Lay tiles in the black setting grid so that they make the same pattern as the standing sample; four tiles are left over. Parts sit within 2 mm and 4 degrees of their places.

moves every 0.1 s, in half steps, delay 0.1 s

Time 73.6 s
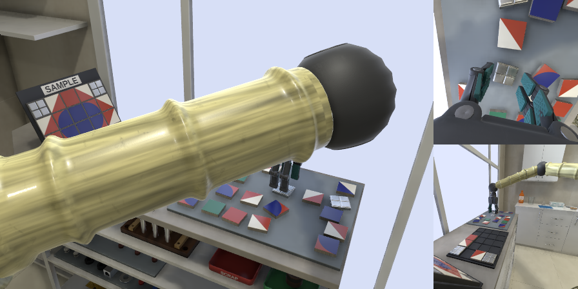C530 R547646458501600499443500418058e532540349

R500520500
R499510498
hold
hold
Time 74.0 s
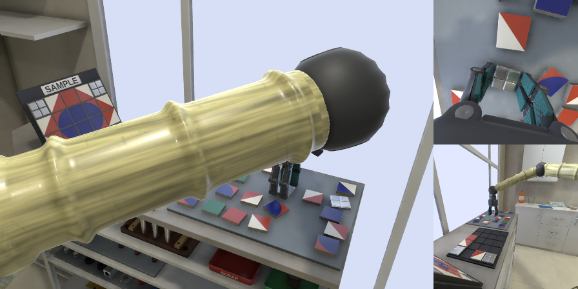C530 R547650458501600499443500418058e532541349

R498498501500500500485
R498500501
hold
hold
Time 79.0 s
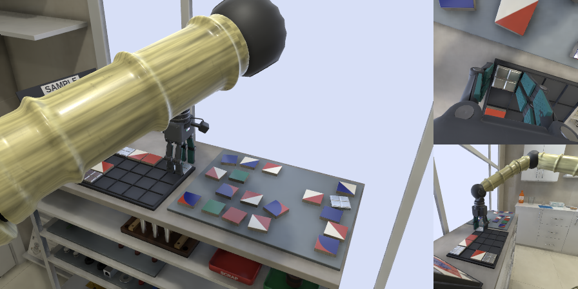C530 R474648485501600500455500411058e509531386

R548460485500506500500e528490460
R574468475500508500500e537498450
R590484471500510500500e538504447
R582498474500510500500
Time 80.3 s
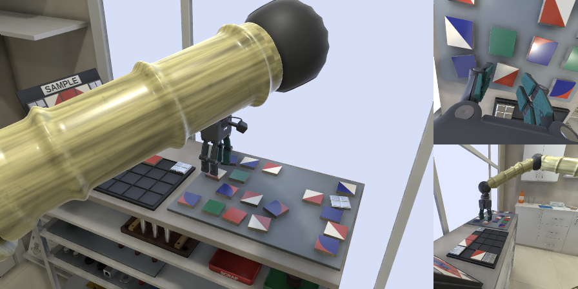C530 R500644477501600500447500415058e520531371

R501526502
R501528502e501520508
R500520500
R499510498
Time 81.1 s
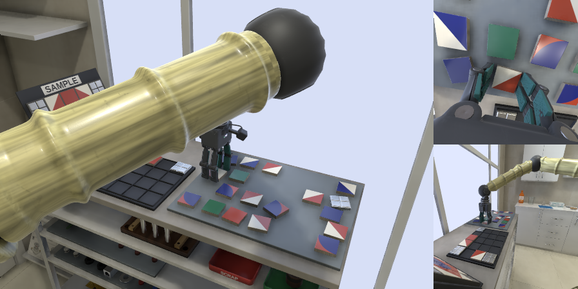C530 R501650477501600500446500416058e520535372

hold
hold
hold
R500500500499500498493
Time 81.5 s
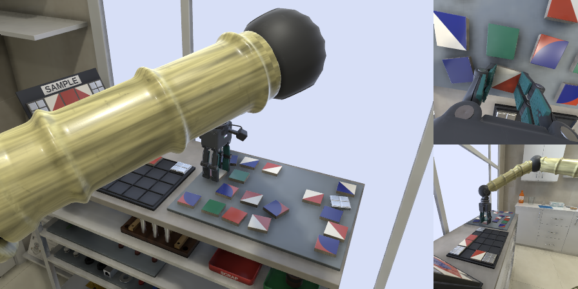C530 R500650477501600500446500416048e520535372

R500500500499500498504
hold
hold
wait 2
R497486499
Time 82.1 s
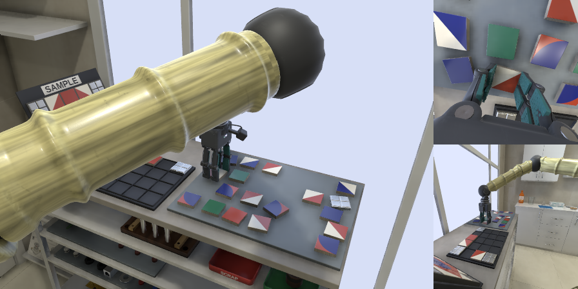C530 R501650477501600499446500416048e519534373

R492474501
R464466513500498500500
R431466526500494500500
R402478534500492500500e465486545
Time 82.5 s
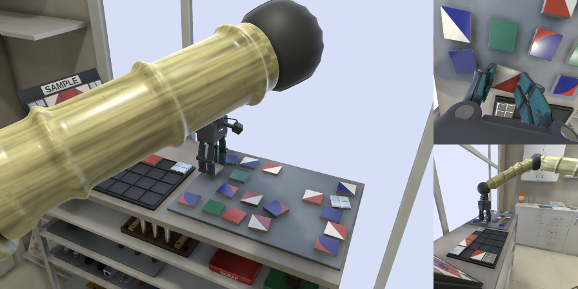C530 R493644480501600499448500415048e517530375

R389490539500492500500e459494556
R396498536500492500500
R409500531501492502500
R426502525501494502500
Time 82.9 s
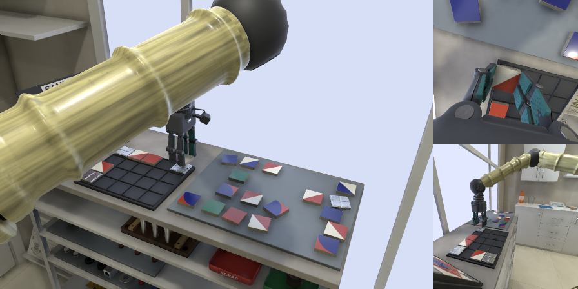C530 R471643487501600499453500412048e507528387

R443504519501496502500e475506531
R464508513
R483510506500498500500
R494504502
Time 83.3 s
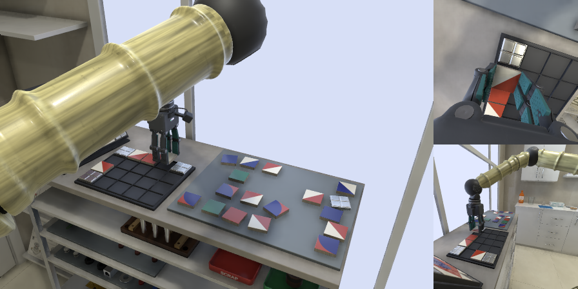C530 R462645491501600499455500411048e502529393

R497500499
hold
hold
R500510500
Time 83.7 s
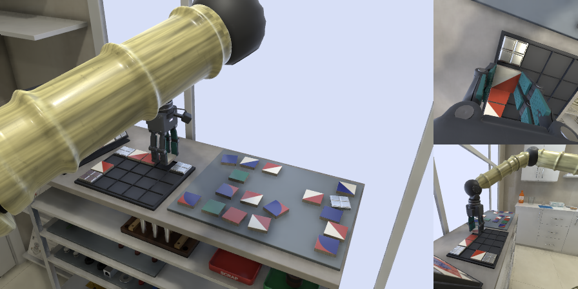C530 R462645491501600499455500411048e502529393

R500518500
R500520500
R498516501
R497512499
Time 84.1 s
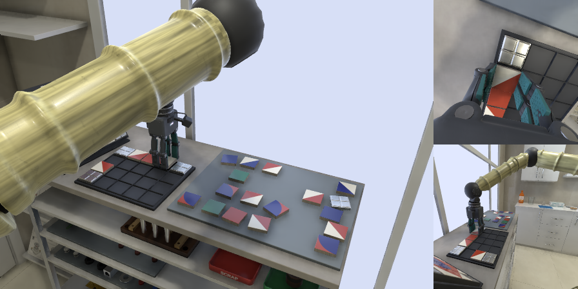C530 R462649491501600499455500411048e502531394

R499506498
R500502500
R500500500501500502500
hold
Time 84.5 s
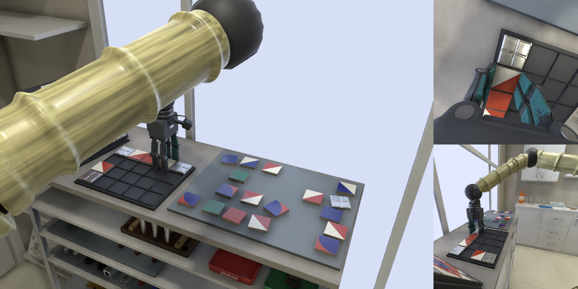C530 R462650491500600500455500411048e502532394

hold
R498500501500500500510
hold
hold
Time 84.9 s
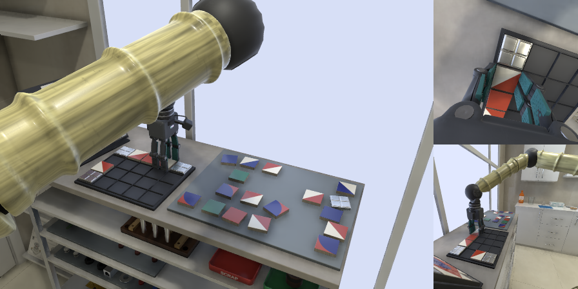C530 R462650491500600500455500411058e502532394

hold
R499492498
R499480498
R515468501500498500500e510494488
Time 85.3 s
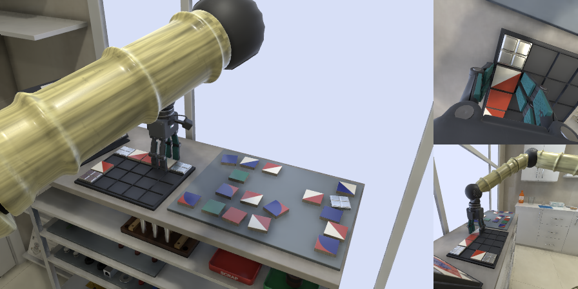C530 R462648491500600500455500411058e502531393

R540462504499492498500e520496478
R573468507500486500500e524502474
R600480510500482500500e528512472
R614492513500482500500e529522474
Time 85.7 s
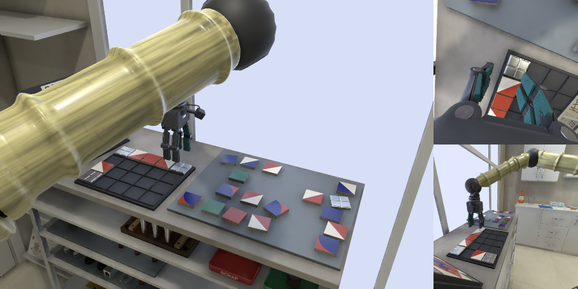C530 R477642492500600500464500407058e508532388

R614496513500482500500e525524480
R604500511499482498500e520526484
R591502509501484497500
R576504508501488497500
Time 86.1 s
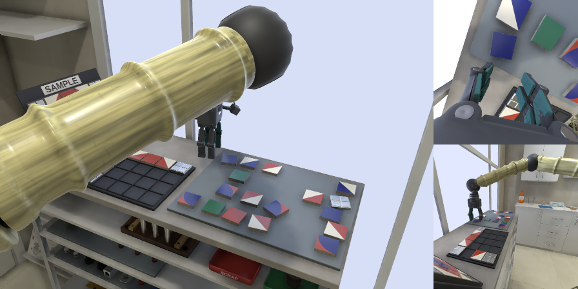C530 R500642495500600499477499403058e512537384

R560504506499490498500
R540506504499492498500
R520508503
R507506502502498499500
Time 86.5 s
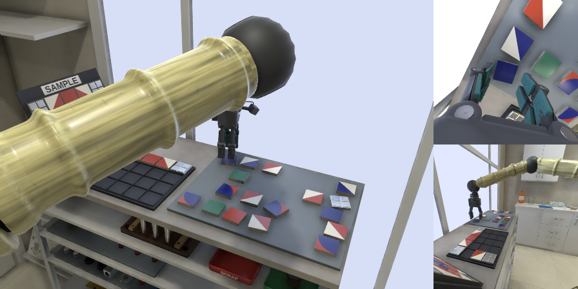C530 R510644496501600499482499402058e513540384

hold
R500500500
hold
hold
R497512499
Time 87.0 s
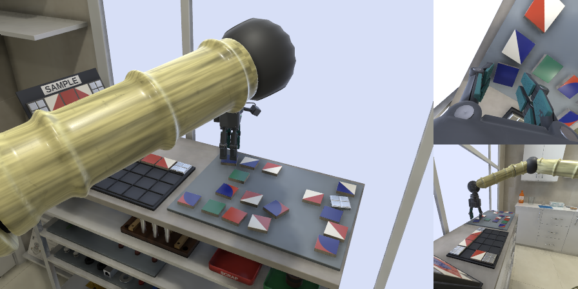C530 R511644496501600499483500402058e513540384

R500526500
R500528500e500518506
R500520500e501514504
R500510500e501508502
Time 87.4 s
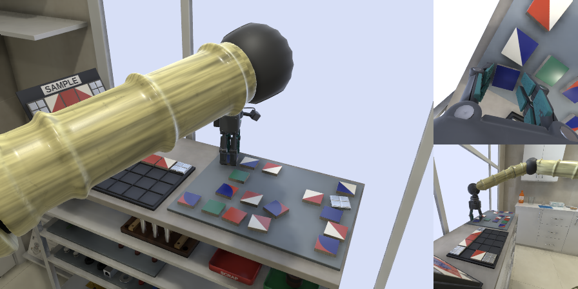C530 R511649496501600499483499402058e513543385

Re501506502
hold
R497498499500502500485
hold
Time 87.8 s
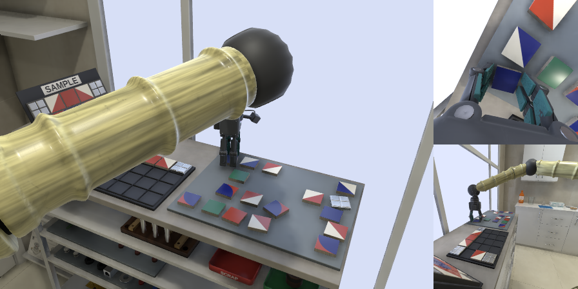C530 R511650496501600499482499402057e513544385

R500500500
hold
R498500501
R498500501500498500493
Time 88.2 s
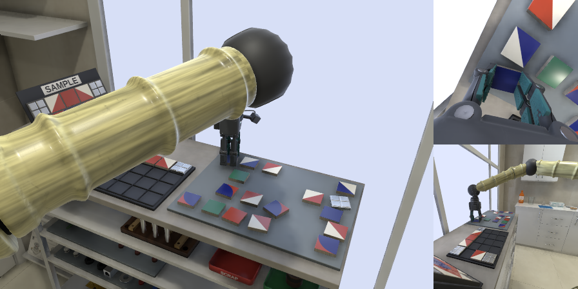C530 R511650496501600499482499402048e513544386

R498500501500498500504
hold
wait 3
R497488499
R493476498500502500500
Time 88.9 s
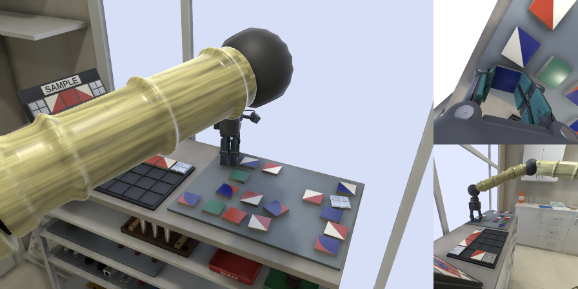C530 R511650496501600499483499402048e513543385

R471466490500504500500
R439466480500506500500
R410474471500510500500e501464487
R391488466500512500500e497468492
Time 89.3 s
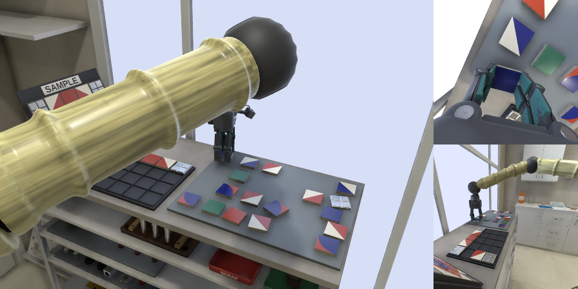C530 R502644493501600500479500402048e513536383

R386496463498512501500e493472498
R384498464498514501500e488474507
R384498464498514501500e483472511
R384498464498512501500e480474514
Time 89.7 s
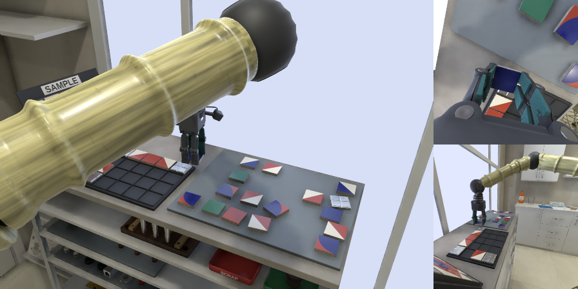C530 R477643485501600500469500405048e510529384

R386498463499512503500e477476517
R391498466499512503500e473476520
R403502470498510501500e474482522
R416502476500508500500
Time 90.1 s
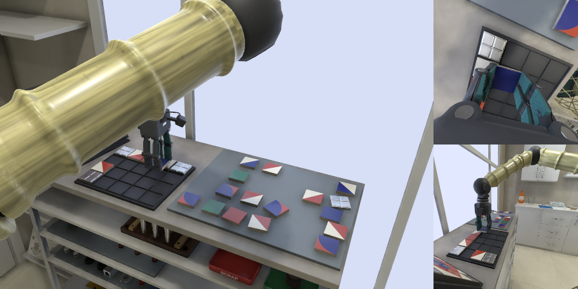C530 R453643478501600500460500408048e505524388

R435504479500508500500
R450504485501506502500
R469506490499504503500
R485508495
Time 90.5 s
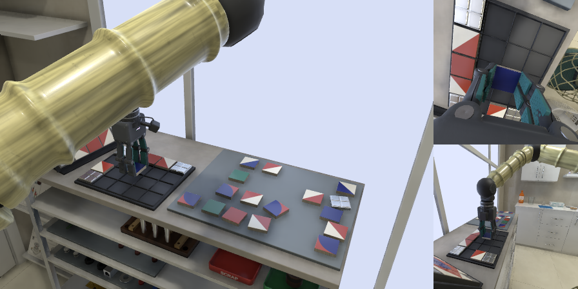C530 R440644474501600500456500410048e500522392

R493506498
R497502499
hold
hold
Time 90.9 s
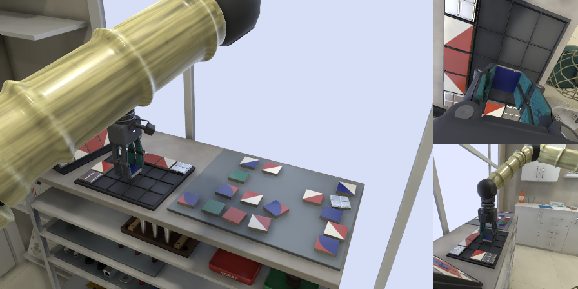C530 R439645473500600499455499411048e500522392

R500508500502500499500
R501518502e501512504
R499520503e502516506
R500518500
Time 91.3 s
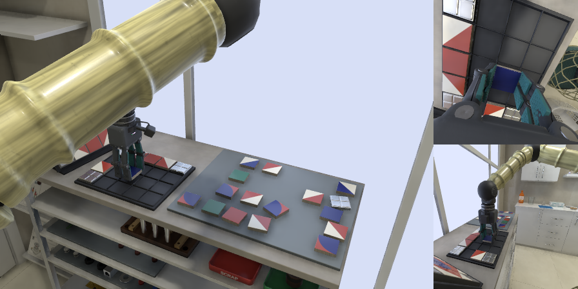C530 R439648473501600500455500411048e500524393

R499512498
R500506500
hold
hold
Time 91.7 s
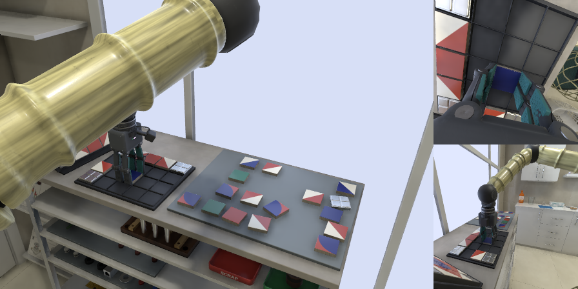C530 R439650473501600500455500411048e500525394

hold
R497500499500500500510
hold
hold
hold
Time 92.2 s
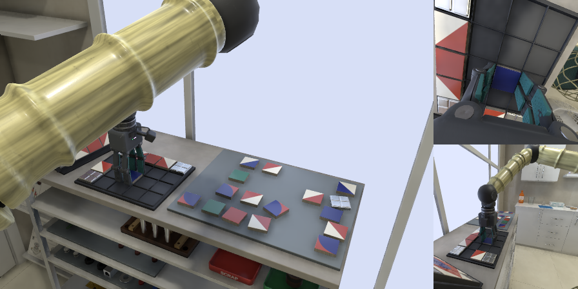C530 R439650473501600500455500411058e500525394

R500492500
R502478499
R517466489500502500500
R543460471e537482450
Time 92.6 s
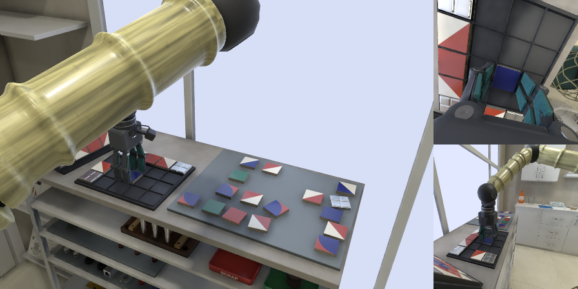C530 R439647473501600500455500411058e501523391

R573466454500502500500e556488428
R597482440500504500500e568498413
R608494434500504500500e571506403
R610500434498504501500e568514400
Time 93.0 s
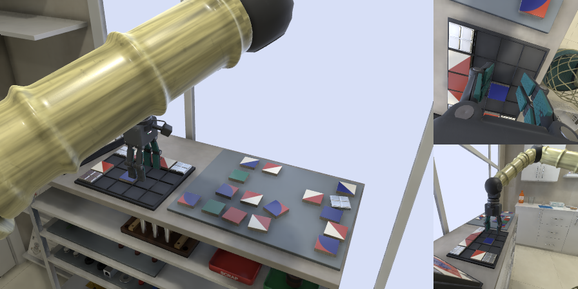C530 R457641462501600501453501412058e515522372

R610500434497504499500e563520400
R610500434499504498500e558524397
R610500434499506498500e554526393
R610500434e548532393
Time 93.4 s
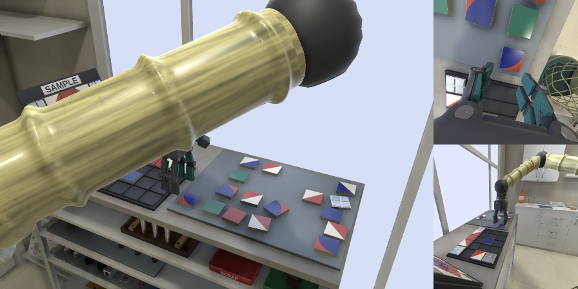C530 R482641448500600501450501413058e529527349

R603500438497504499500e541536397
R591502445e532536409
R575504455499502498500e524536427
R561506464499502498500e517530442
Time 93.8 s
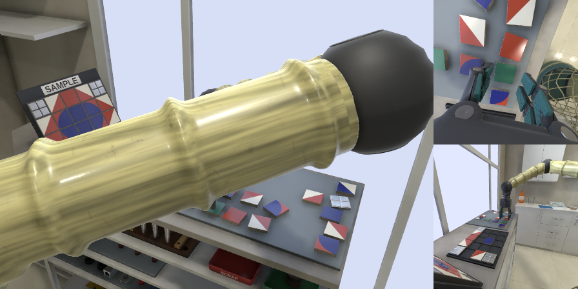C530 R503642435500600500448500415058e537536328

R542506474e510524464
R524508485497502499500
R511508494
hold
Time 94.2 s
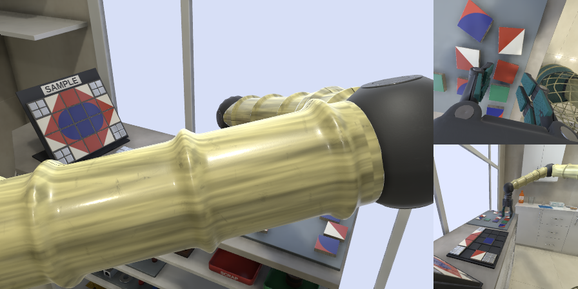C530 R512643430500600499446499416058e538539322

hold
hold
R500514500501500497500
R503528501
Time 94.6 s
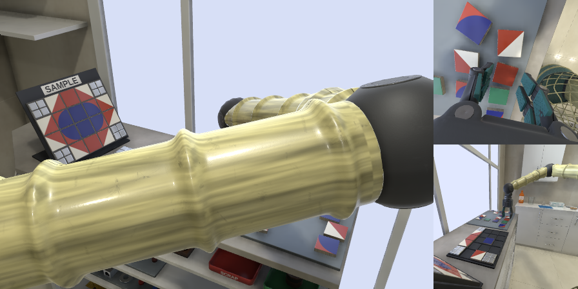C530 R512645430501600499446500416058e538539323

R503530501499502498500
R500522500
R497510499
hold
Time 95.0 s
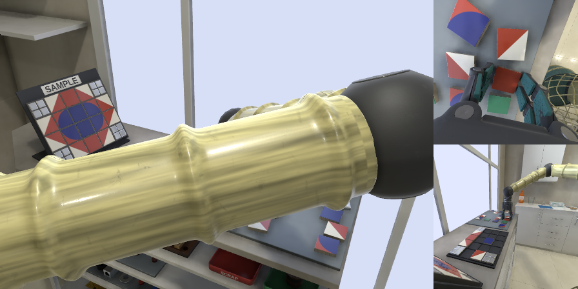C530 R512650430502600499446500416058e538539325

hold
R500500500500500500485
hold
hold
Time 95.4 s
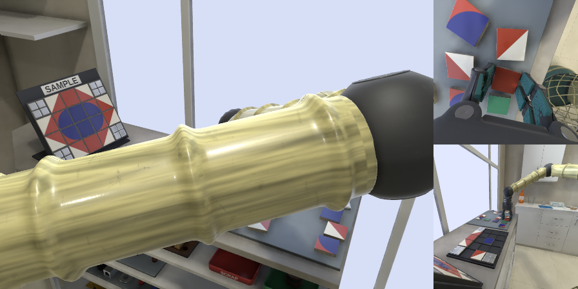C530 R512650430502600499446500416048e538539325

hold
hold
R498500501500500500493
R498500501500500500504
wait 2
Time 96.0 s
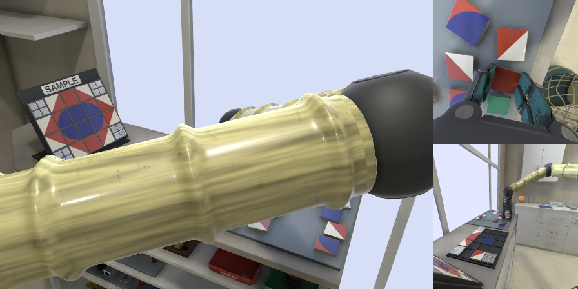C530 R512650430502600499446500416048e538539326

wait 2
R496486501
R489472504500502500500
R460466513500520500500e494484517
R427470527500540500500e485470546
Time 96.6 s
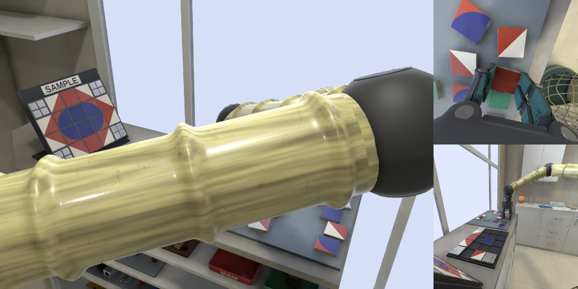C530 R509646431501600499441500420048e537537326

R399482539500552500500e473454578
R383492546500560500500e463450597
R377496548501562502500e457456603
R376498546501562502500e454464600
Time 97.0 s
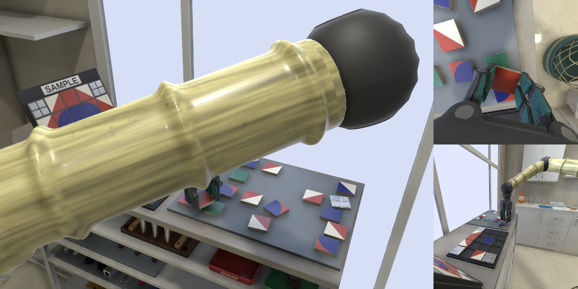C530 R485644441502600499412501452048e530527347

R381496546501564502500e446464601
R383500546501564502500e439466601
R381498546501562502500e434468599
R381498546503562501500e429472597
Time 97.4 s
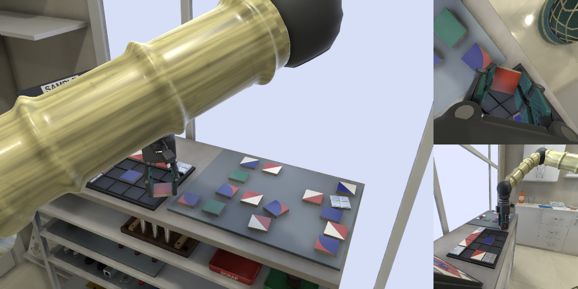C530 R459644451501600498400501498048e516519369

R392498542503556501500e431478585
R408500538503550501500e435482573
R426502530501540502500e448488555
R443506523501530502500e457494544
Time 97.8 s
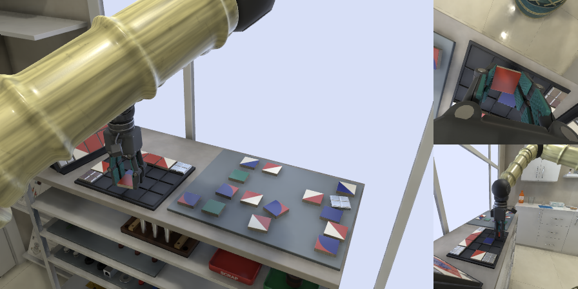C530 R438644459501600499406501535048e501515386

R463506516501520502500e471498530
R481508507500512500500e487502516
R494506502
hold
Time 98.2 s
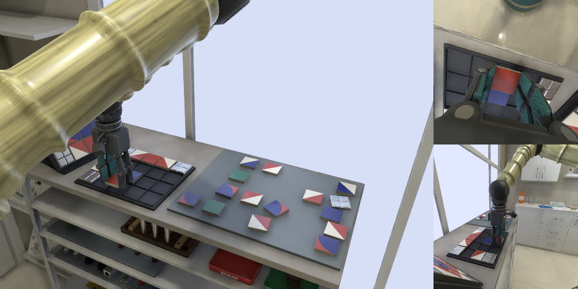C530 R432646461501600499411501545048e497515391

hold
hold
R500508500502500499500
R501516502
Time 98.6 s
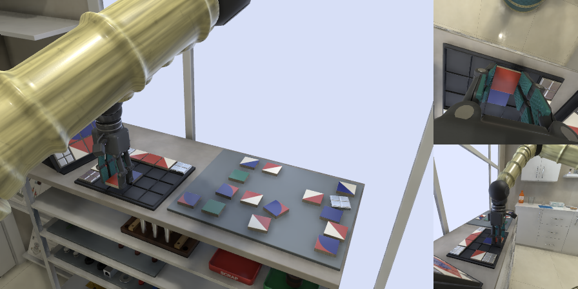C530 R432646461501600500411501545048e497515391

R501518502
R501514502
R500508500
R500504500
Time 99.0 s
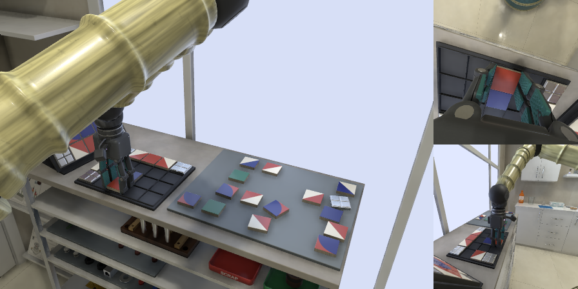C530 R433650462501600500411501545048e496516392

hold
R500502500
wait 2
R500502500500500500510
hold
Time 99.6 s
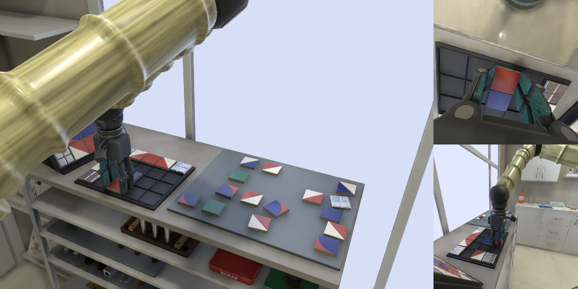C530 R433650462501600500411501545050e496516393

hold
hold
R497492499
R500480500
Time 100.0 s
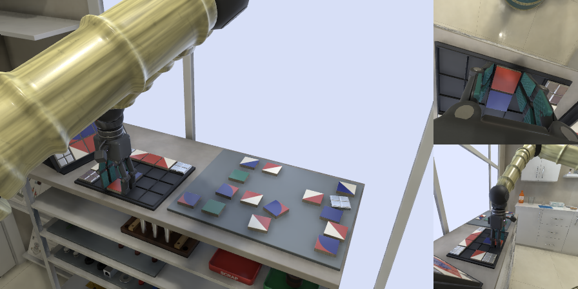C530 R433650462501600500411501545058e496516392

R500478500498500501463
R500488500
R500500500500500500500
Re506506498
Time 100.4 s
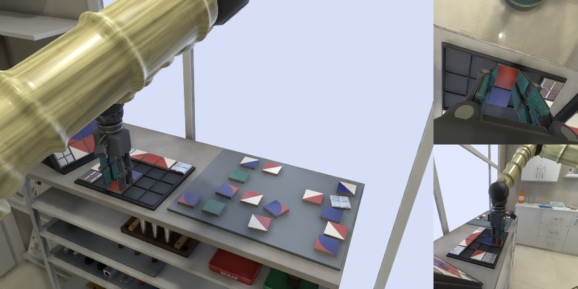C530 R433647462500600500411501545021e497515391

hold
hold
R498502501
R498508501
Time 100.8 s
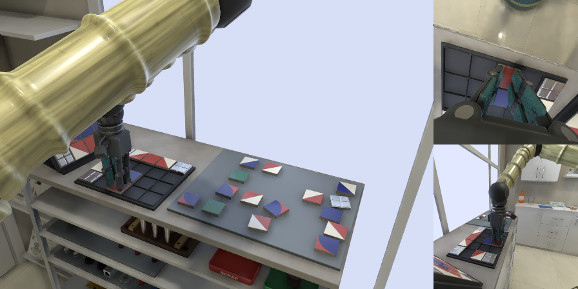C530 R433647462500600500411501545021e497516391

R500510500
R500506500
R500504500
hold
hold
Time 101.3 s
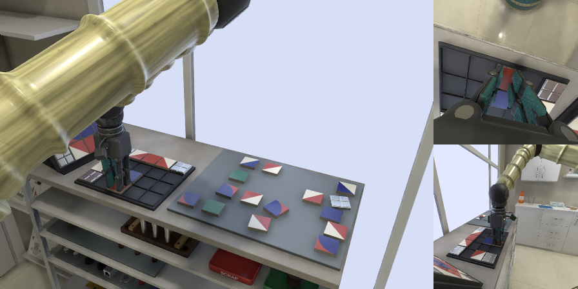C530 R433649462501600500411501545021e497516392

R500490500
R506476498500500500536
R533466486e530488461
R565466469e555492435
R595478456e568498417
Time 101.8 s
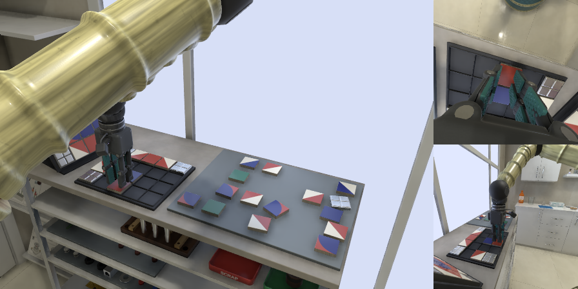C530 R438643460501600500411501545049e503514383

R610492451e573508409
R615498449500498500500e573516403
R617498448e566518401
R617500446e561524399
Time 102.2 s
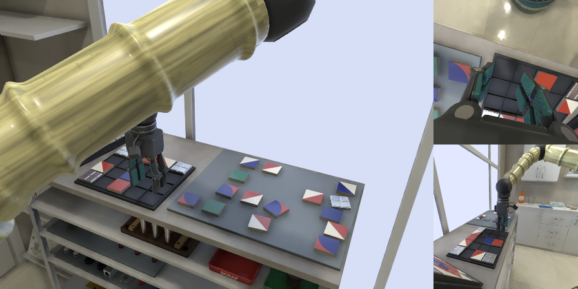C530 R462641449500600500410500544057e519516362

R617500446e556530398
R617500448e552534398
R618500450e547538397
R617500448e541544397
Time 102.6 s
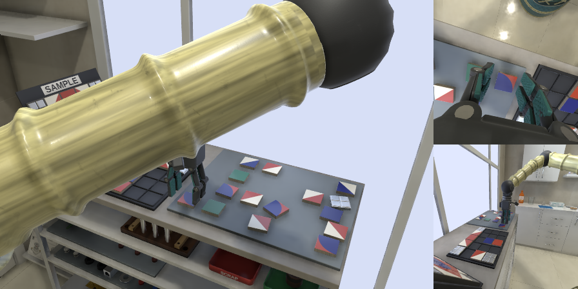C530 R488641438500600500410500544057e531524338

R619500447499498498500e536548395
R620500449e531558399
R618500450e526566403
R618500450e520572405
